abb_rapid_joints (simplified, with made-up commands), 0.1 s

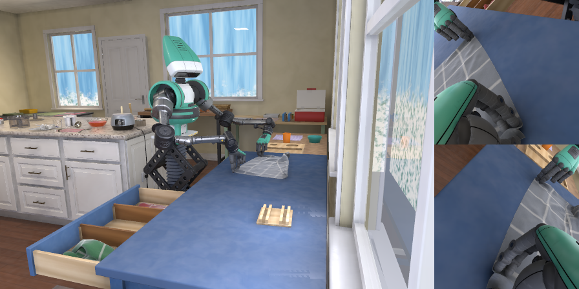R joints 29 52 -45 106 82 -62 -50, 393 -136 835, -1 2 -100, 13 99 2, 19, tips 14 22 125, 24 54 125, 6 57 125, -10 40 66, -21 39 59. L joints 39 37 -33 73 84 -93 -91, 465 227 835, 0 -1 -100, 29 96 -1, 9, tips 15 -30 125, 24 -55 125, 6 -55 125, -10 -40 66, -21 -39 59. Torso joints 306. Base. Camera 863 -1789 1329, -32 93 -20, 95 32 -3
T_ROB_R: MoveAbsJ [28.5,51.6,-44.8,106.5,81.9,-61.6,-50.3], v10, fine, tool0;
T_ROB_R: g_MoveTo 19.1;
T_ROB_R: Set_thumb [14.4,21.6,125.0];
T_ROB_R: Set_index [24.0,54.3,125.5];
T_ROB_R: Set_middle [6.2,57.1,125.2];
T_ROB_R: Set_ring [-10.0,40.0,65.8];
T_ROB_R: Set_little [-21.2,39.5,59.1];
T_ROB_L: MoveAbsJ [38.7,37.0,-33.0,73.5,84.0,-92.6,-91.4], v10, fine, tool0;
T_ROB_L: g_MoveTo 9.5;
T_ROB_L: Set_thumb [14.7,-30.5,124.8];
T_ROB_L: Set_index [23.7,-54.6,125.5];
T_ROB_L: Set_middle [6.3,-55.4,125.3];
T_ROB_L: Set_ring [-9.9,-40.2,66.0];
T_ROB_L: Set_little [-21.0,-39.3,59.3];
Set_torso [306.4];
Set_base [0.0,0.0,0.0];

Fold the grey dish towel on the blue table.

T_ROB_R: MoveAbsJ [28.4,51.1,-45.0,106.0,81.9,-61.3,-50.6], v30, fine, tool0;
T_ROB_R: g_MoveTo 6.0;
T_ROB_R: Set_thumb [14.6,29.8,124.8];
T_ROB_R: Set_index [24.0,49.3,125.5];
T_ROB_R: Set_middle [6.2,52.1,125.2];
T_ROB_R: Set_ring [-10.0,39.9,65.8];
T_ROB_R: Set_little [-21.6,39.6,58.3];
T_ROB_L: MoveAbsJ [38.7,36.7,-33.1,72.9,84.0,-92.5,-91.7], v40, fine, tool0;
T_ROB_L: g_MoveTo 0.0;
T_ROB_L: Set_thumb [14.8,-36.5,124.1];
T_ROB_L: Set_index [23.8,-50.0,125.6];
T_ROB_L: Set_middle [6.3,-50.3,125.3];
T_ROB_L: Set_ring [-10.0,-40.1,65.5];
T_ROB_L: Set_little [-20.7,-39.3,59.3];
Set_base [-0.1,0.1,0.0];
